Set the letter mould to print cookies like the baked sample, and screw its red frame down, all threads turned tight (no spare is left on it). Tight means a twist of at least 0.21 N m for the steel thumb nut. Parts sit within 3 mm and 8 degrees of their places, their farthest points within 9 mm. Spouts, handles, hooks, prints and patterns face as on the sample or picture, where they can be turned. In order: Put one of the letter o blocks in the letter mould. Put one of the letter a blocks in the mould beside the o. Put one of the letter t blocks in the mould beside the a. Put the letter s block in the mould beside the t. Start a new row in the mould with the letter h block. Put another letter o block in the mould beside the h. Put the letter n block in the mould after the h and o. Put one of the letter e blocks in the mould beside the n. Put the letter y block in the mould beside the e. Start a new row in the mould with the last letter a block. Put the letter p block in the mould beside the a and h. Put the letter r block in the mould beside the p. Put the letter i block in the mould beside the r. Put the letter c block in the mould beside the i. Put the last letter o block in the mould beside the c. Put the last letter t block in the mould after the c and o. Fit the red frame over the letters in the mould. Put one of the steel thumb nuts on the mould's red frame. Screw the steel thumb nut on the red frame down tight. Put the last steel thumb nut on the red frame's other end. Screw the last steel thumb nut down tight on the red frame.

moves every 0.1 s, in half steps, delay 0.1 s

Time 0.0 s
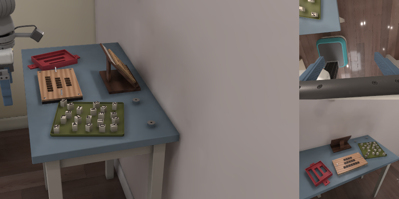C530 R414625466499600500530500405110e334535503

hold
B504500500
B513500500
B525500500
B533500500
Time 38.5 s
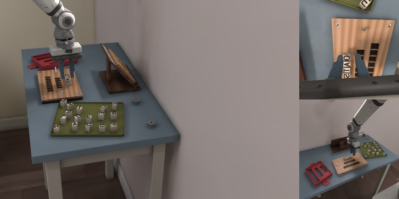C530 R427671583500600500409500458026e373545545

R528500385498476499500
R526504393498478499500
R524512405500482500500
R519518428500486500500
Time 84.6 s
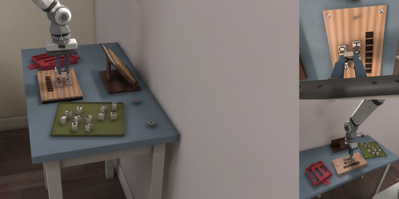C530 R420669590500600499405500468019e370544548

R468524547501502503500
R485526522
R496526507
R497522501
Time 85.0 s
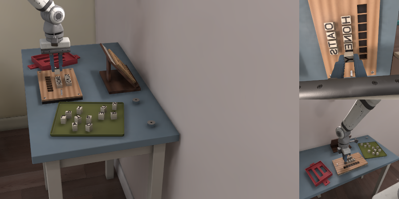C530 R413673600499600499405499469019e369546554

R500516500
R500508500
hold
hold
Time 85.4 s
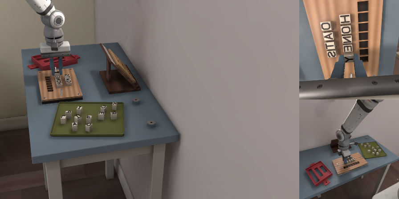C530 R412677600499600499405499469019e371548556

hold
R500502500
R500506500
R500510500
R500510500
R500510500
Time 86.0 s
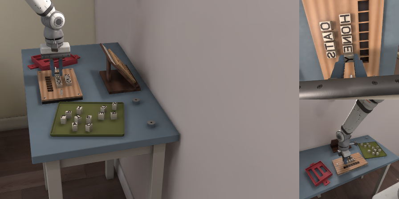C530 R412678600499600499405499469019e371548557

R500508500501500498500
hold
R500502500
R500500500
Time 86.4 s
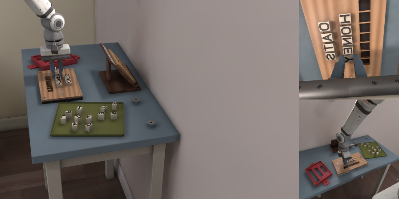C530 R412680600500600499405500469019e372549557

hold
R500500500500500500510
R500500500500500500507
hold
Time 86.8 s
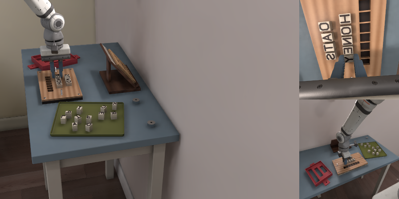C530 R413680600500600499405500469023e372549557

hold
R500498500
R500492500
R500484500
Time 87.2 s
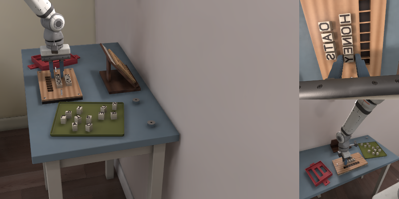C530 R413679600500600499405500469026e372549557

R501474496500498500500
R503466490500496500500
R510466469500486500500
R519472447500474500500
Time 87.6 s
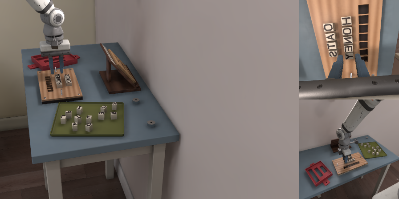C530 R413674599500600499406500467026e369547555

R530482417499460502500
R540492395500448500500
R546498382500440500500
R548500377498438499500
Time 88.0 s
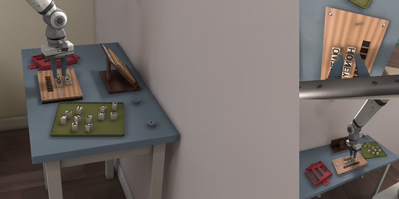C530 R420670580499600500421500439026e369543545

R548500375498438499500
R548500375498436499500
R546500374498436499500
R546502374498436499500
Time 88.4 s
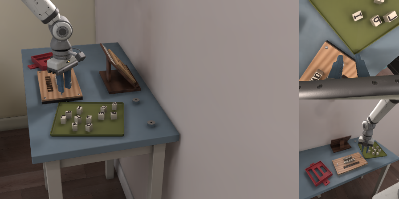C530 R430670554499600500457500410026e372542534

R548502375500436500500
R548502377500438500500
R544508388498444499500
R536514406498454499500
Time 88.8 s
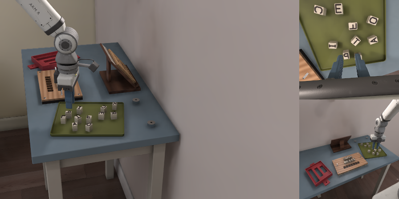C530 R440671528499600501501501400026e377543523

R525520434498466499500
R515520459498478499500
R508516482
R504512495
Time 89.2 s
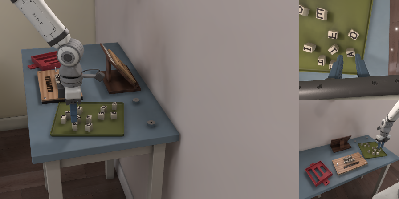C530 R445675516499600500523501403026e383546517

hold
R500502500
hold
hold
R500508500
